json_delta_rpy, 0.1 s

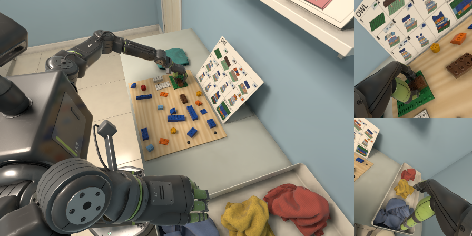R 370 -261 414, 0 0 -100, 100 0 0, 96, tips 15 -12 123, 21 106 124, 4 106 125, -13 107 122, -28 104 102. L 516 514 39, 1 1 -100, -99 -12 -1, 26, tips 15 -25 124, 23 -65 125, 7 -65 125, -10 -42 56, -22 -41 51. Base. Camera 377 -349 820, 7 59 -80, 99 -16 -3

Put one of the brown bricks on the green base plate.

{"right": {"position": {"x": -0.5, "y": -0.4, "z": 0.1}}, "left": {"position": {"x": -0.3, "y": -0.3, "z": -2.4}, "grip": 0.11}}
